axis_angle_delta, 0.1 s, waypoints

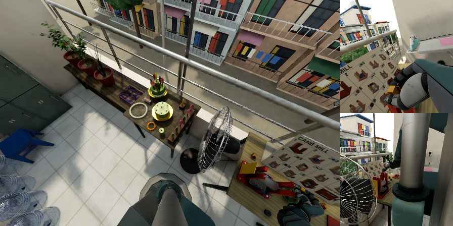R 463 548 221, -3 84 -55, 100 5 1, 19, tips 15 30 124, 21 64 126, 4 65 125. Base. Head 125 61. Camera -97 227 895, -28 40 -87, 82 57 0

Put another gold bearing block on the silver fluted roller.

position: 0.1 -0.1 -0.3; rotation: 0.84 0.32 -0.44 2.3; gripper: 0.5; thumb: 0.1 1.0 -0.2; index: 0.0 -0.7 -0.2; middle: 0.0 -0.3 -0.1
base: 0.0 0.0 0.0
head: -0.1 0.0
